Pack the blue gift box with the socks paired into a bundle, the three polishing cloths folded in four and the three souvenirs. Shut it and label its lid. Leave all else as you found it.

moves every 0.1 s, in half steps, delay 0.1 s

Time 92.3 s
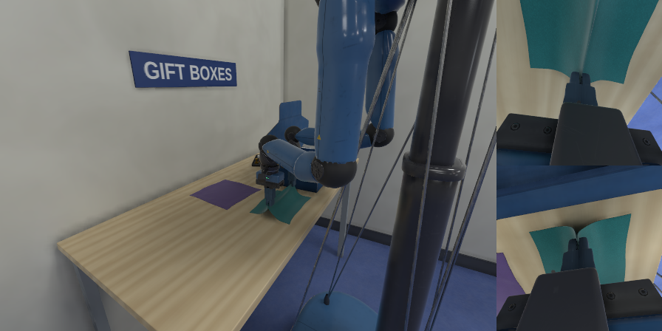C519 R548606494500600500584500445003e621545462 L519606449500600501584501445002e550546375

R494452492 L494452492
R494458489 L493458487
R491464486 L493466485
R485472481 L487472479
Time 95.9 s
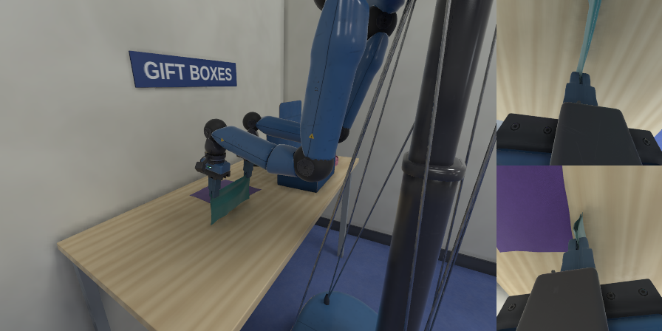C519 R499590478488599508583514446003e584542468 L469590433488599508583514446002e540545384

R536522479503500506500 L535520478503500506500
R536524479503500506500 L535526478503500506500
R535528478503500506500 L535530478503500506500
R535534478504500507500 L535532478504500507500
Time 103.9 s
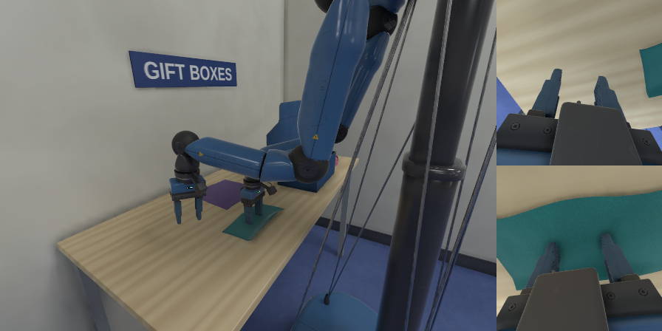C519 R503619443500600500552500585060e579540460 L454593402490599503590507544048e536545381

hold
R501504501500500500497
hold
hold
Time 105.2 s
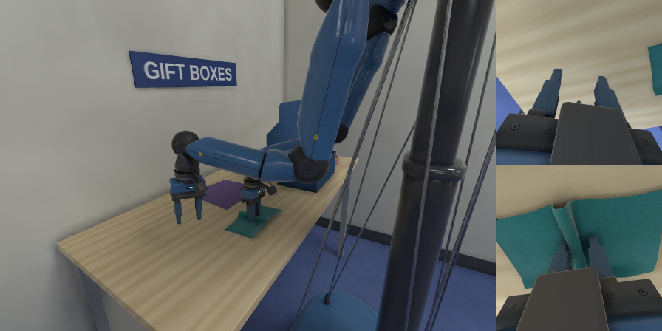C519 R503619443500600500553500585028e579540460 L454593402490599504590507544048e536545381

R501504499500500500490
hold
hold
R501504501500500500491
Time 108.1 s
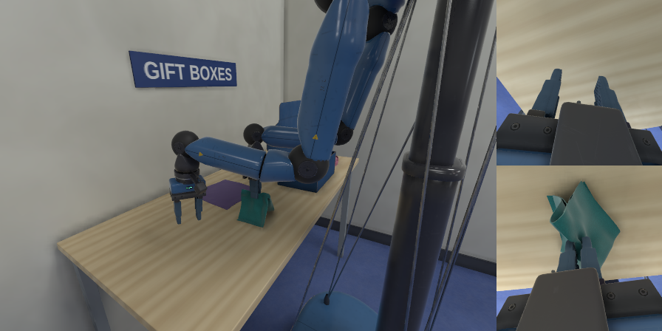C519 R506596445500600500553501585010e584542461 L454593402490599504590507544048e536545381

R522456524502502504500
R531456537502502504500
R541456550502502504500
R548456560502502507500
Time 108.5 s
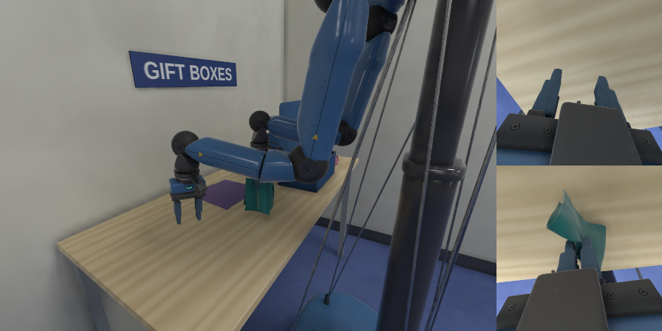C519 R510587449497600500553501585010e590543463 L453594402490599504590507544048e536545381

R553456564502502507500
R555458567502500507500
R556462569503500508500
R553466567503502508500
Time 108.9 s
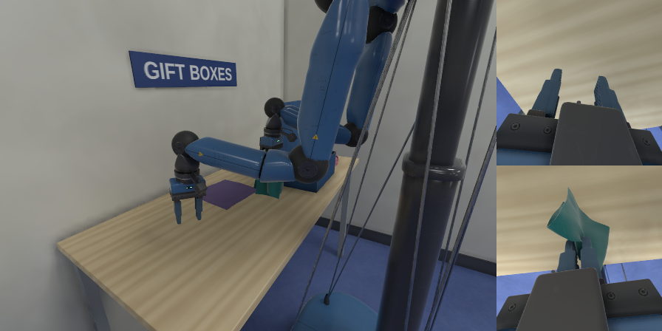C519 R521577462492600501554504584010e602545466 L454593402490599504590507544048e536545381

R548468560503502508500
R539472549503502508500
R529480539503502508500
R516490521503500506500
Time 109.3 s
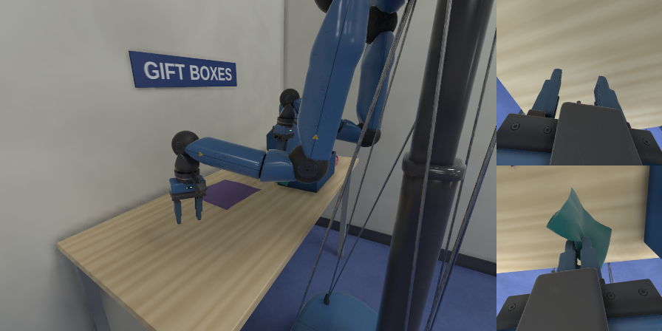C519 R533569477484599502555507583010e613546466 L454593402490599504590507544048e536545381

R504496507
R500500500500500500500
hold
R500500500
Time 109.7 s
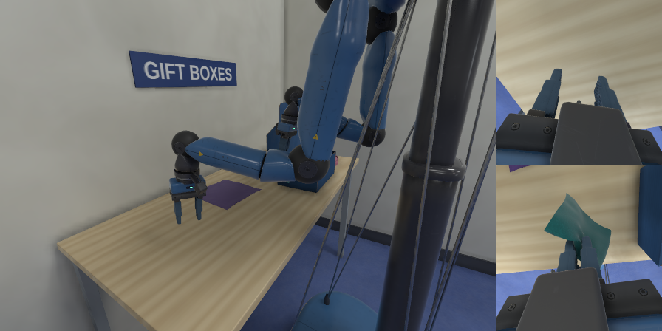C519 R535567480481598503555508583010e616546465 L454593402490599504590507544048e536545381

hold
hold
hold
hold
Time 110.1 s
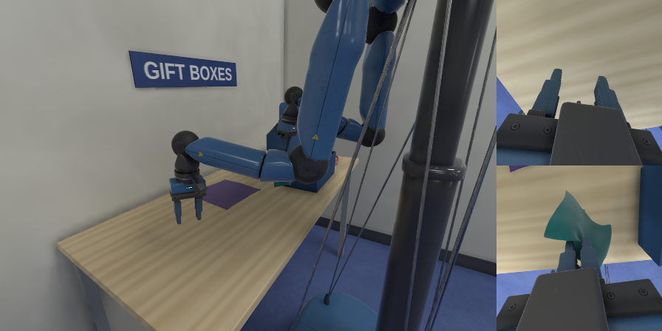C519 R535567480481598503555508583010e616546465 L454593402490599503590507544048e536545381

hold
hold
hold
hold
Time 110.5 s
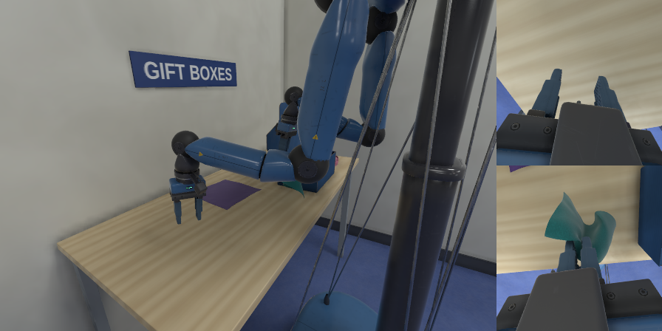C519 R535567480481598503555508583010e616546465 L454593402490599503590507544048e536545381

hold
hold
hold
hold
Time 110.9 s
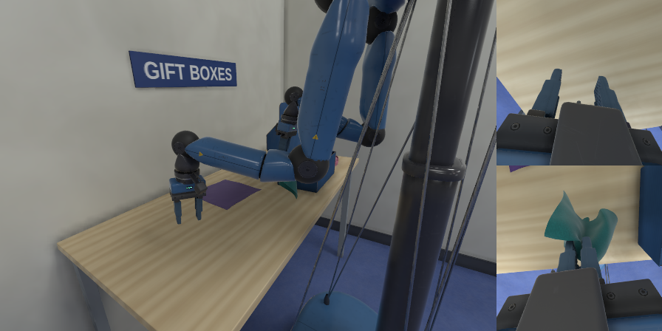C519 R535567480481598503555508583010e616546465 L454593402490599503590507544048e536545381

hold
hold
hold
hold
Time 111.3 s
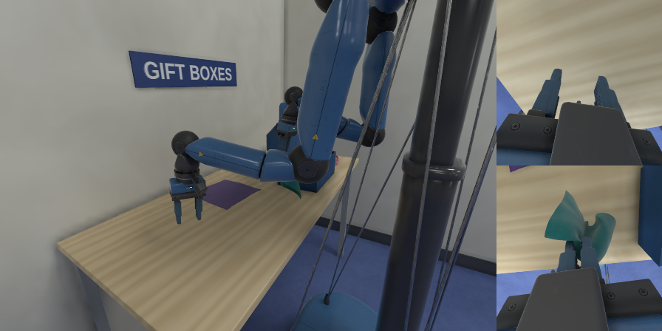C519 R535567480481598503555508583010e616546465 L454593402490599504590507544048e536545381

hold
hold
hold
hold
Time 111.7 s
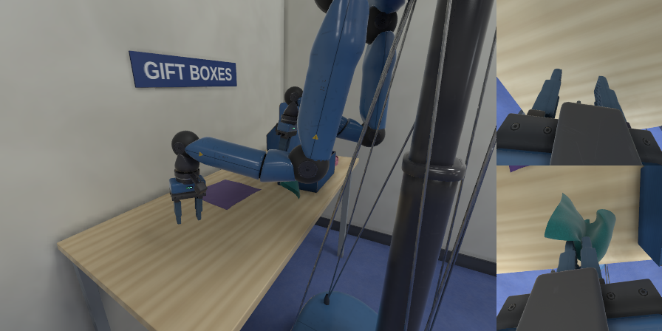C519 R535567480481598503555508583010e616546465 L454593402490599503590507544048e536545381

hold
hold
hold
hold
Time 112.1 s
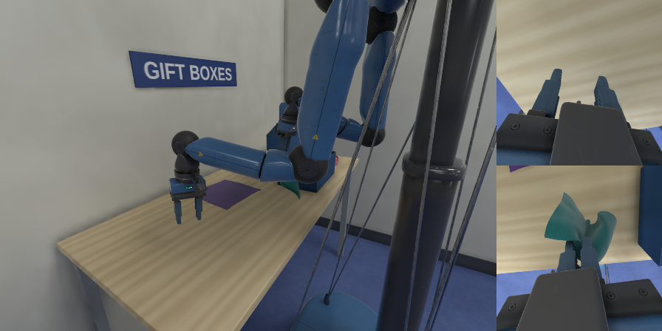C519 R535567480481598503555508583010e616546465 L454593402490599503590507544048e536545381

hold
hold
hold
hold
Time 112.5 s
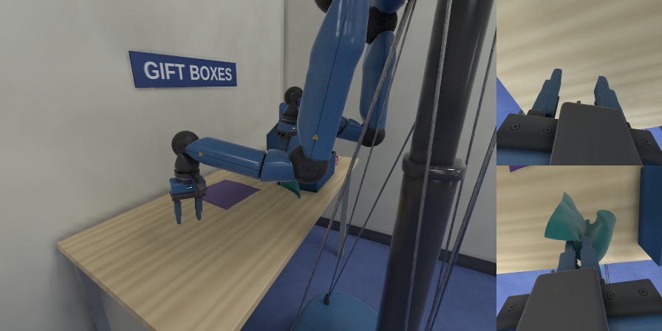C519 R535567480481598503555508583010e616546465 L454593402490599503590507544048e536545381

hold
hold
hold
hold
hold
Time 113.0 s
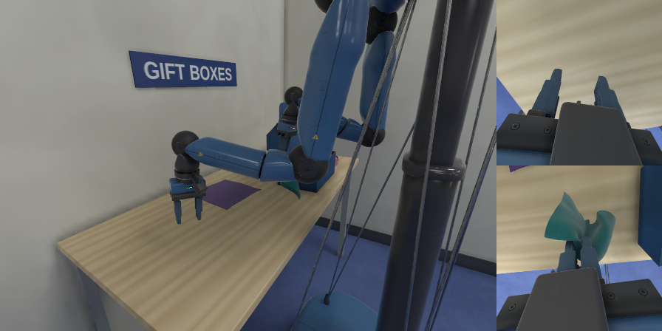C519 R535567480481598503555508583010e616546465 L454593402490599503590507544048e536545381

hold
hold
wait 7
R513488527506500503500
R527474556510502504500
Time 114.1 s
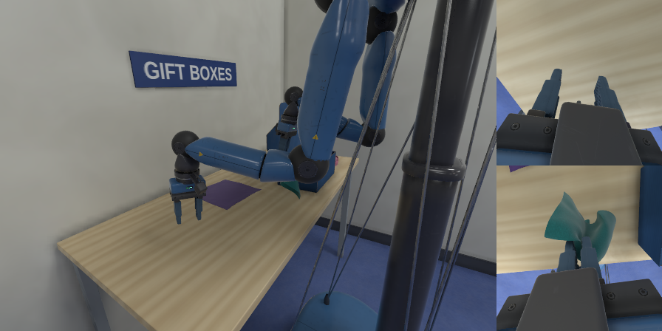C519 R535567481481598503555508583010e616546465 L454593402490599503590507544048e536545381

R533468570511502505500
R536468575513502507500
R537474577514502505500
R537480574513502504500
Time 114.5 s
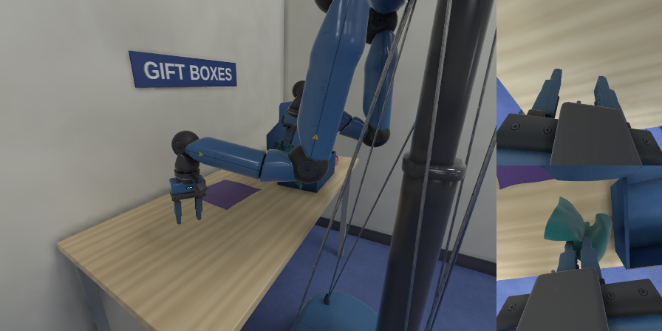C519 R542561494477597510555504583010e619545463 L454593402490599504590507544048e536545381

R537490571508500500500
R537498568
R540504565
R540508563
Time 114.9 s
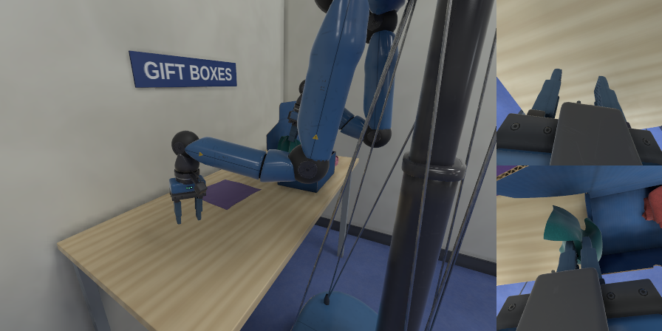C519 R551559511476596516555500583010e618545461 L454593402490599504590507544048e536545381

R532508550498500496500
R522510535497500494500
R512522520496500493500
R506536508496500493500
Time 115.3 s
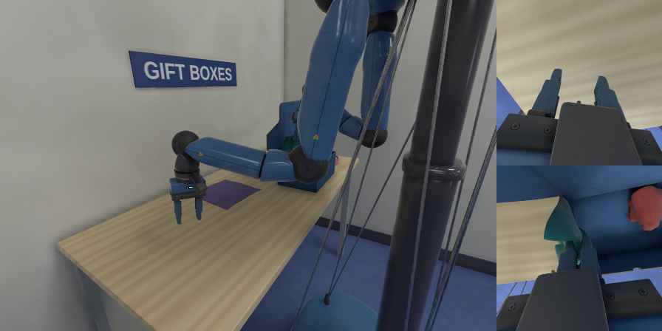C519 R557561520478597514555501583010e615545461 L454593402490599504590507544048e536545381

R503550506491500492500 L500500500
R503564503488500489500
R500570503488500489500
R499570501490500490500
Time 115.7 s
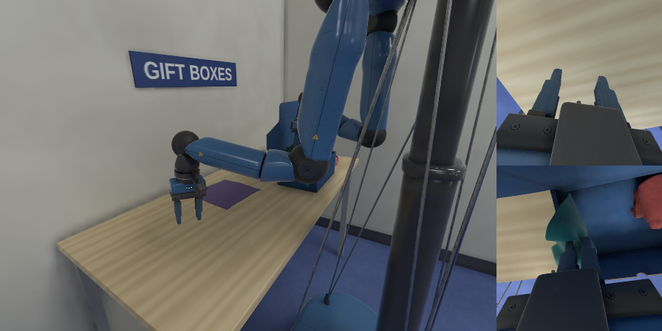C519 R558574521486599506555503583010e615546462 L454593402490599504590507544048e536545381

R500560500490500490500
R501546499490500490500
R501524499
hold
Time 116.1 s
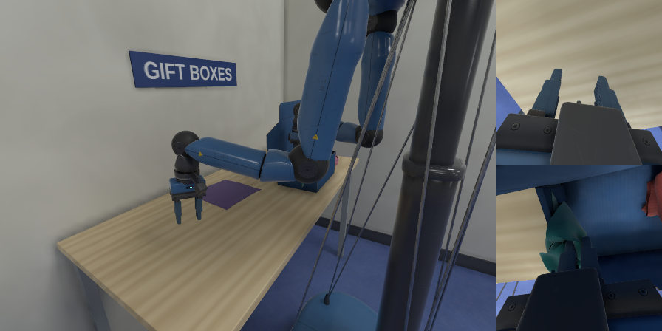C519 R558586522493600499556505583010e613546463 L454593402490599503590507544048e536545381

hold
R500500500
hold
hold
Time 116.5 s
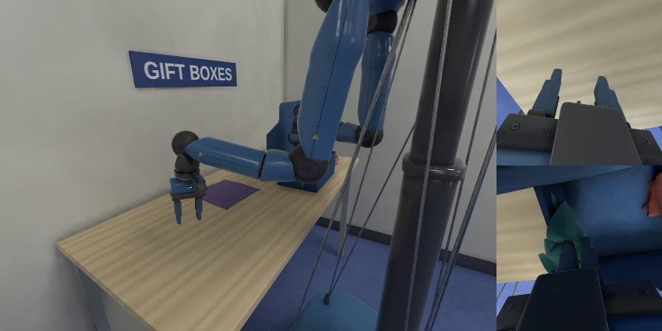C519 R558586522493600499556505583010e613546464 L454593402490599504590507544048e536545381

hold
hold
hold
hold
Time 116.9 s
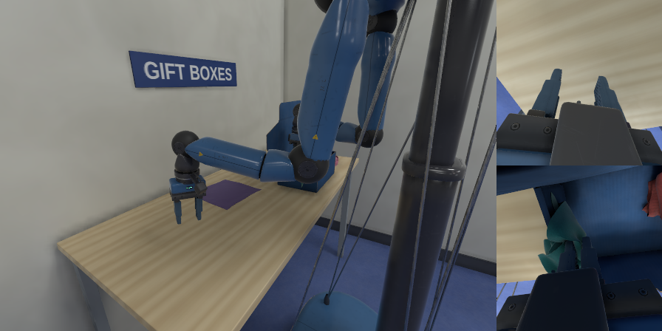C519 R558586522493600499556505583010e613546464 L454594402490599503590507544048e536545381

R506490508
R510480515
R512476520
R515474519
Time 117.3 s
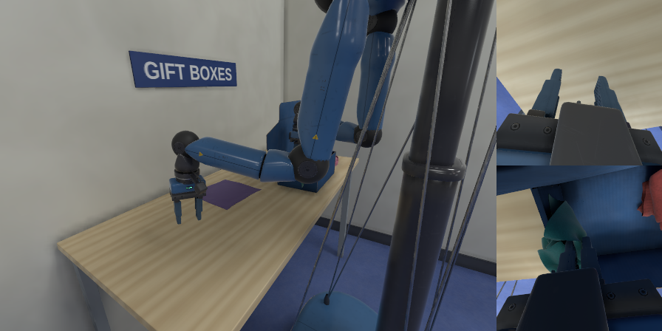C519 R559583524492600499556505583010e612546464 L454593402490599504590507544048e536545381

R515478522
R516486524
R519492529
R522498532
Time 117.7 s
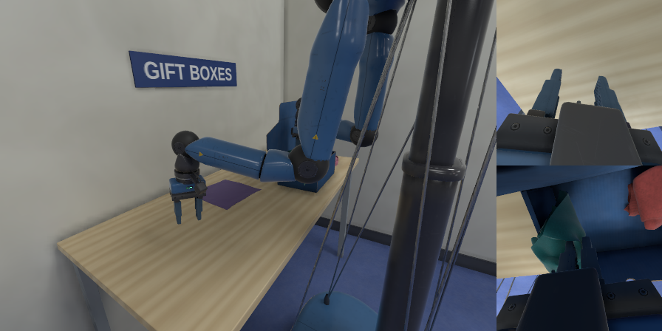C519 R562579528492600499556505583010e610546467 L454593402490599504590507544048e536545381

R525500535
R525500538504500501500
R525500538
R524500536
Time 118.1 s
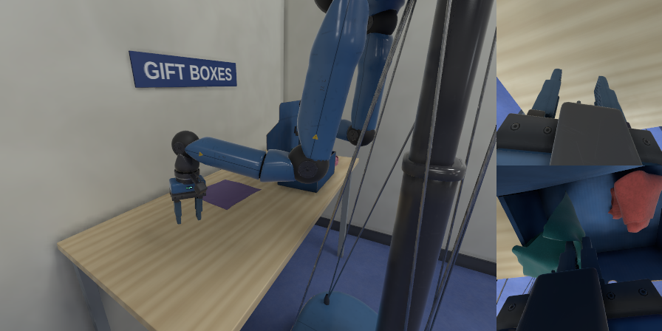C519 R568579537492600500556505583010e609546470 L454593402490599504590507544048e536545381

R521498531
R516498524
R510500512
hold
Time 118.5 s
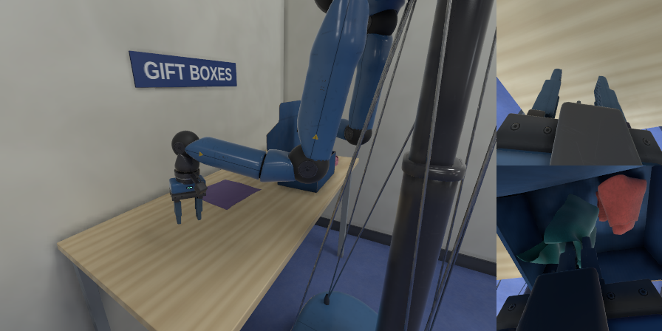C519 R572579542492600500556505583010e608546473 L454593402490599504590507544048e536545381

hold
R500498500
hold
hold
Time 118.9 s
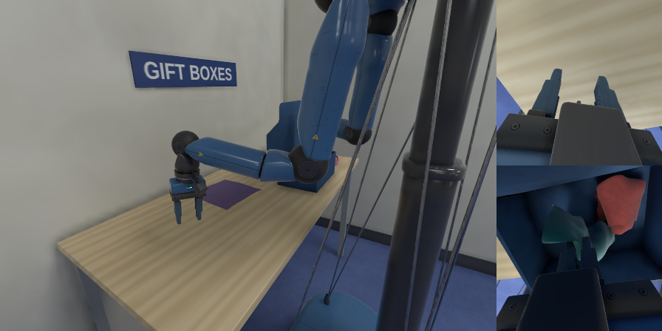C519 R572579543492600500556504583010e607545473 L454593402490599504590507544048e536545381

hold
R500500500
hold
hold
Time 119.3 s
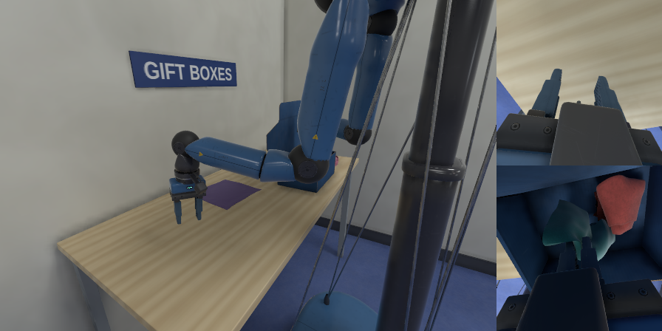C519 R572579543492600500556504583010e607545473 L454593402490599503590507544048e536545381

hold
hold
hold
hold
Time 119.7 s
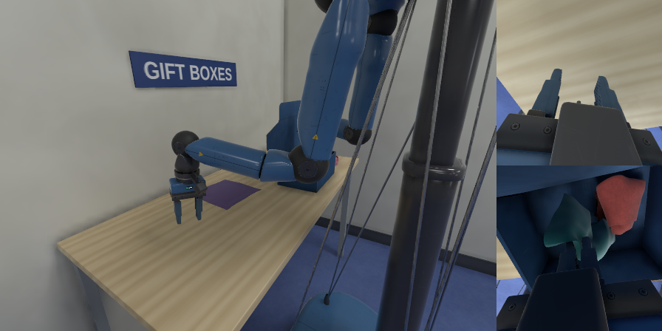C519 R572579543492600500556504583010e607545473 L454593402490599503590507544048e536545381

hold
hold
hold
hold
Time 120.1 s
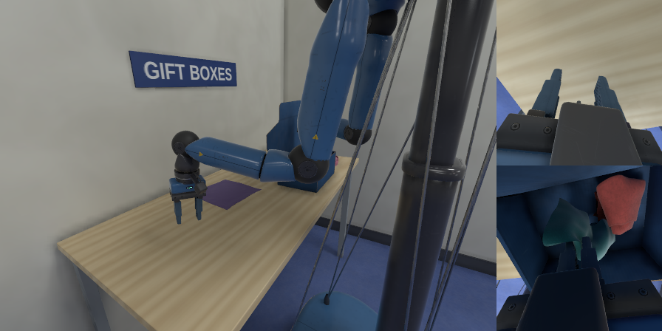C519 R572579543492600500556504583010e607545473 L454593402490599503590507544048e536545381

hold
hold
hold
hold
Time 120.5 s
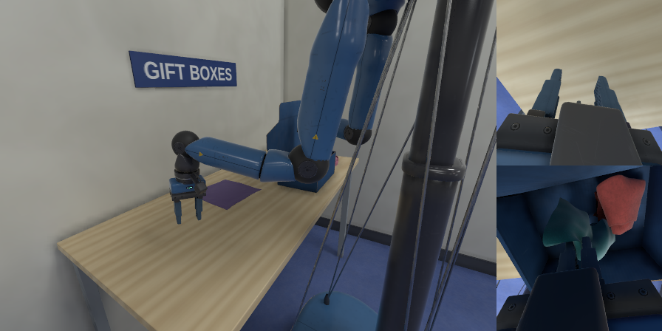C519 R572579543492600500556504583010e607545473 L454593402490599503590507544048e536545381

hold
hold
hold
hold
R485504481501500499500
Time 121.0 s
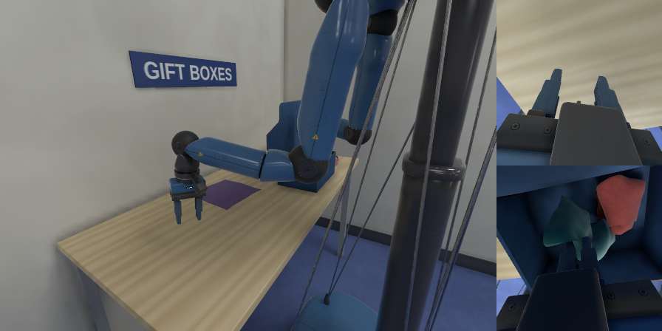C519 R572579543492600500556504583010e607545473 L454593402490599503590507544048e536545381

R472508460
R463510446503500497500
R460510440
R462510442501500499500
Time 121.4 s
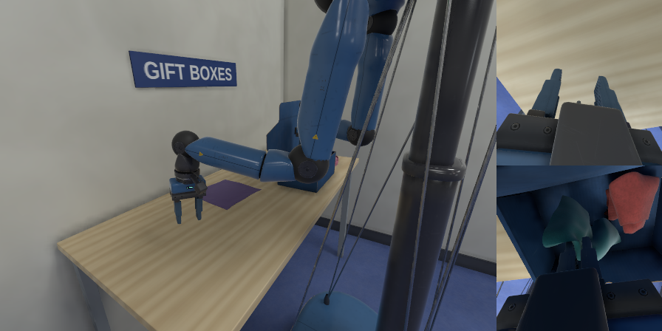C519 R567581536493600502556502583010e609546469 L454593402490599503590507544048e536545381

R466512449501500499500
R474514461
R482516475499500499500
R490518488
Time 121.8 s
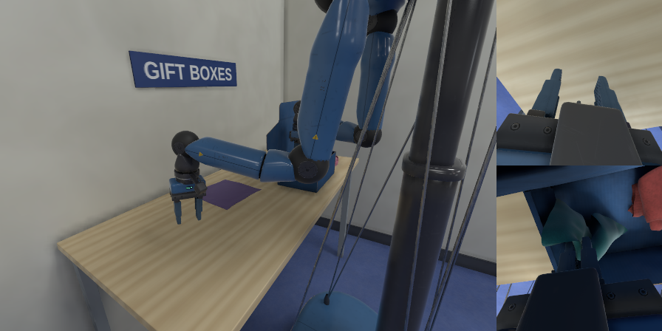C519 R559584525495600503556500583010e612546464 L454593402490599503590507544048e536545381

R496520496497500500500
R500524500494500500500
R501526501494500500500
R506530506493500502500
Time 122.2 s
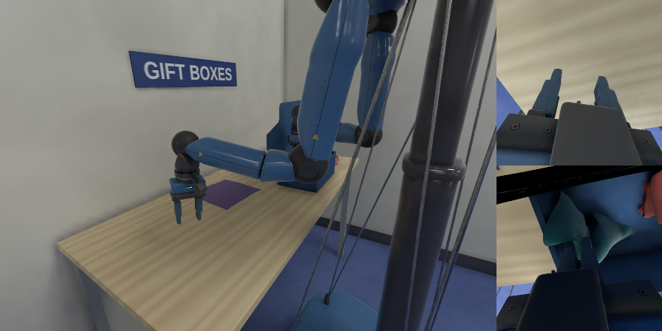C519 R558588523496600501556502583010e612546464 L454593402490599503590507544048e536545381

R510534512492498503500
R516536521492500503500
R521538528492500503500
R522538532492500503500
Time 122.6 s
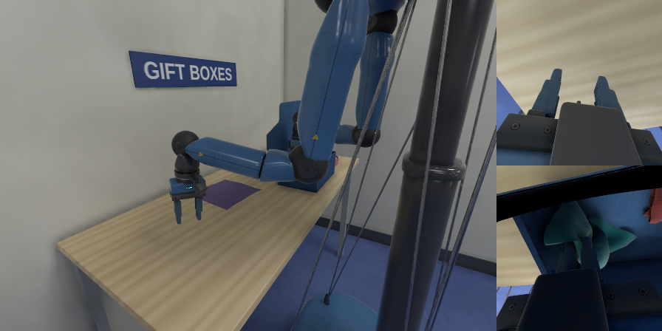C519 R560596526494600494556508583010e611546466 L454593402490599504590507544048e536545381

R523536533492500503500
R525534532492500503500
R522532532493500504500
R523534533492500506500
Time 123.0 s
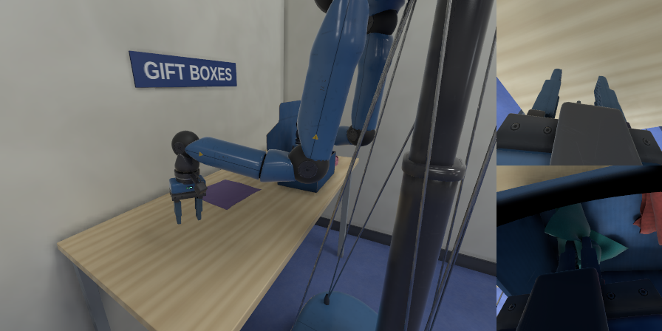C519 R565604533491599487555516582010e608546470 L454593402490599504590507544048e536545381

R523532533492500506500
R523530533492500506500
R522526529492500506500
R519522526492500506500
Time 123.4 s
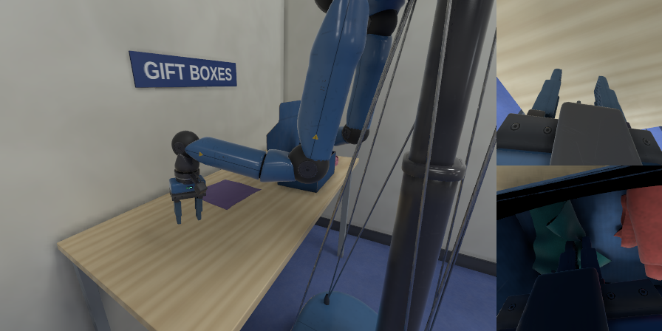C519 R570611539487597481554523581010e606545478 L454593402490599504590507544048e536545381

R515516519493500504500
R507508510494500503500
R503502503
hold
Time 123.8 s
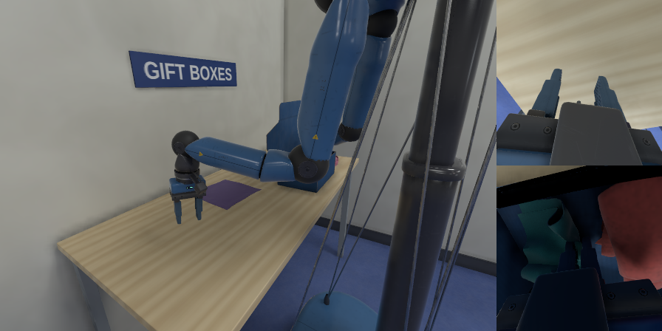C519 R573615544483595475553531579010e605544484 L454593402490599503590507544048e536545381

hold
hold
R496480496508500497500
R494458492514500494500
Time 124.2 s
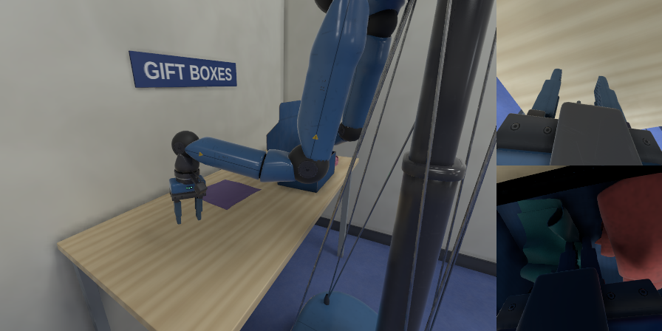C519 R574615544483595475553531579010e605544484 L454594402490599503590507544048e536545381

R493448487515500495500
R493444485515500495500
R493440485515500495500
R491438486515500495500
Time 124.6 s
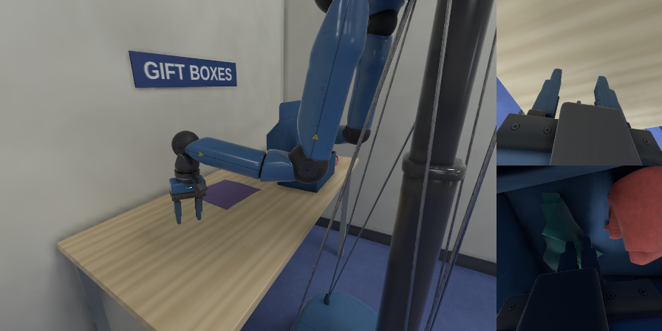C519 R572603542487598487554518582010e607545475 L454594402490599503590507544048e536545381

R490438488515502495500
R490438485514502497500
R490434485511500500500
R488428486510500504500
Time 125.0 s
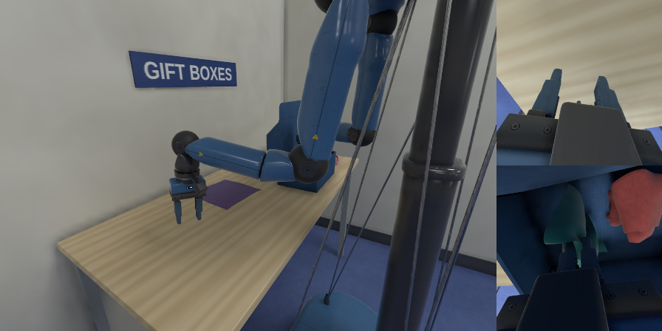C519 R570589538489599499555507583010e609546469 L454593402490599503590507544048e536545381

R488424489510500507500
R490422488510500510500
R490426488512500511500
R488434486513500510500
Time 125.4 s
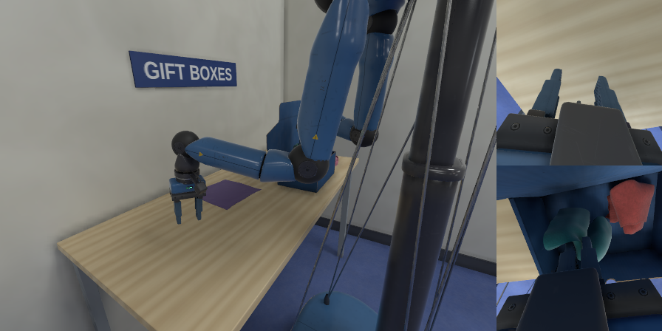C519 R567572536484598507555503583010e610546467 L454594402490599503590507544048e536545381

R484450482510500507500
R482468478506500506500
R478484468504502504500
R472496454
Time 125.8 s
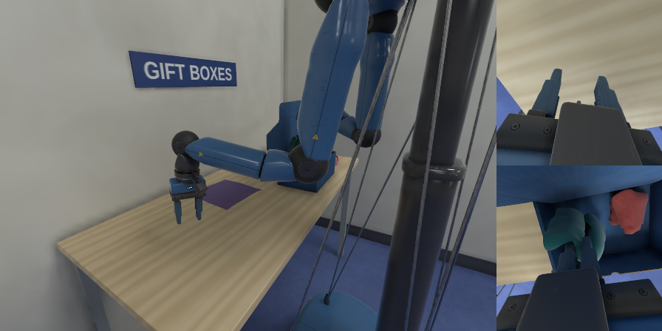C519 R564562531479597514556500583010e611546465 L454593402490599503590507544048e536545381

R463500440
R454500429500498503500
R450498422
R447500416
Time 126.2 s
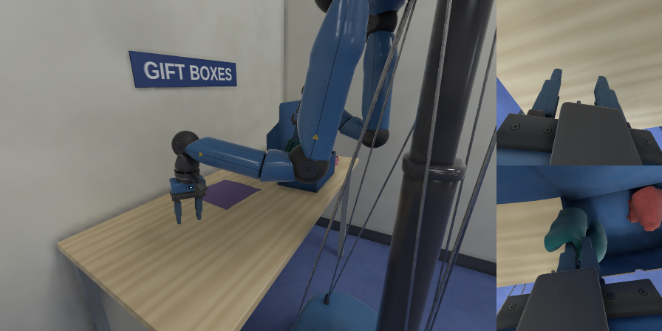C519 R555562518478596515556499583010e616545460 L454593402490599503590507544048e536545381

R447500416
R448500421
R449504423496500499500
R450508425496500496500
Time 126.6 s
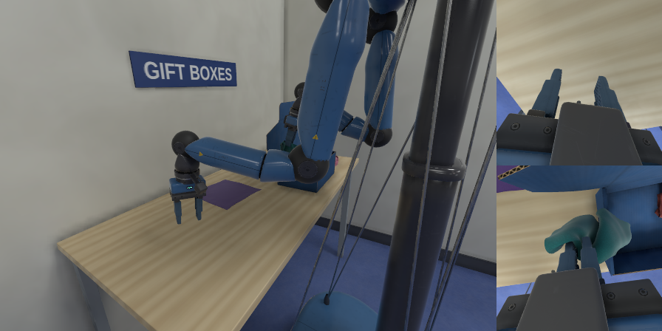C519 R543562500478596515556499583010e620545462 L454593402490599503590507544048e536545381

R450514422494498494500
R449520421493498493500
R446524421493500493500
R446528421493500493500
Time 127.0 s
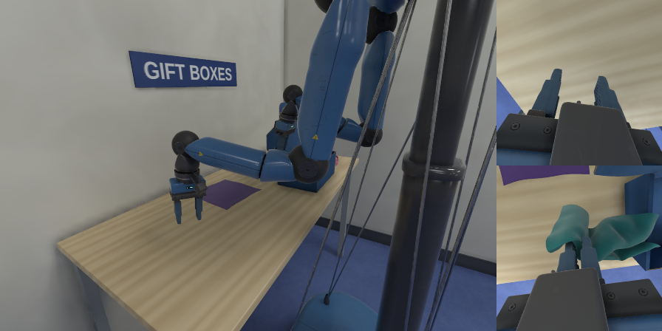C519 R532566483483598512555500583010e614546466 L454593402490599503590507544048e536545381

R446532421493498493500
R446532424493498493500
R450532428493500493500
R452532432493500493500
